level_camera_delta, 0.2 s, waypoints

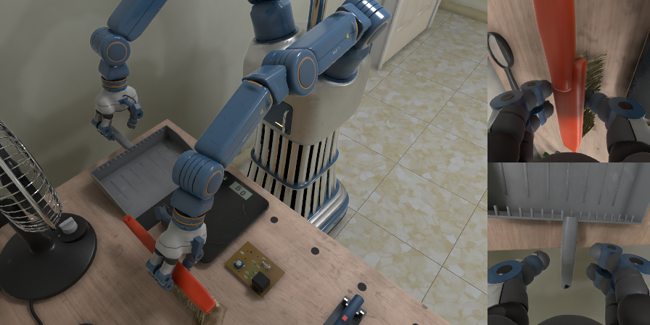R -339 646 703, -13 98 -17, -66 -21 -72, 46, tips 0 -35 116, 15 34 117, -15 34 117. L -146 681 315, -27 87 -41, 60 48 63, 34, tips 0 27 116, 15 -28 118, -15 -31 117. Camera 1617, -1 75 66, 100 1 0

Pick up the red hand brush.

R498523497500500500492t500505500i500495500m500495500 L500500500500500500482t500491496i500508497m500509498
